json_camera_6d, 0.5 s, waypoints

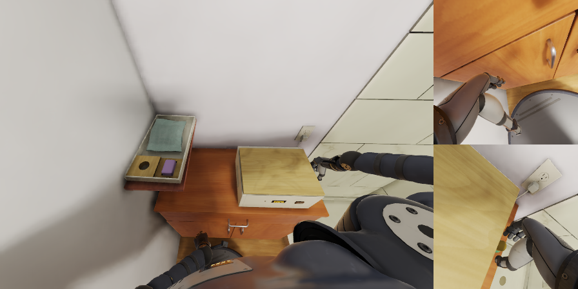R 491 152 727, 0 80 60, 11 -60 79, 50, tips 15 14 124, 21 79 125, 4 80 125, -13 80 121, -28 82 109. L -57 577 818, 8 82 57, 31 52 -79, 96, tips 15 12 123, 21 -106 124, 4 -106 125, -13 -107 122, -28 -104 102. Base. Head -19 49. Camera 1562, 0 -66 -75
{"right": {"position": [0.491, 0.152, 0.727], "rotation": [-0.994, -0.064, 0.092, 0.112, -0.599, 0.793], "gripper": 0.050, "thumb": [0.015, 0.014, 0.124], "index": [0.021, 0.079, 0.125], "middle": [0.004, 0.080, 0.125], "ring": [-0.013, 0.080, 0.121], "little": [-0.028, 0.082, 0.109]}, "left": {"position": [-0.057, 0.577, 0.818], "rotation": [0.946, -0.244, 0.215, 0.315, 0.520, -0.794], "gripper": 0.096, "thumb": [0.015, 0.012, 0.123], "index": [0.021, -0.106, 0.124], "middle": [0.004, -0.106, 0.125], "ring": [-0.013, -0.107, 0.122], "little": [-0.028, -0.104, 0.102]}, "base": [0.000, 0.000, 0.000], "head": [-0.329, 0.853]}

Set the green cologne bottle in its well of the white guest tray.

{"right": {"position": [0.488, 0.183, 0.757], "rotation": [-0.993, -0.070, 0.098, 0.120, -0.597, 0.793], "gripper": 0.050, "thumb": [0.015, 0.015, 0.124], "index": [0.021, 0.079, 0.125], "middle": [0.004, 0.080, 0.125], "ring": [-0.013, 0.079, 0.122], "little": [-0.028, 0.082, 0.109]}, "left": {"position": [-0.057, 0.577, 0.818], "rotation": [0.946, -0.244, 0.215, 0.315, 0.520, -0.794], "gripper": 0.096, "thumb": [0.015, 0.012, 0.123], "index": [0.021, -0.106, 0.124], "middle": [0.004, -0.106, 0.125], "ring": [-0.013, -0.107, 0.122], "little": [-0.028, -0.104, 0.102]}, "base": [0.000, 0.000, 0.000], "head": [-0.329, 0.853]}
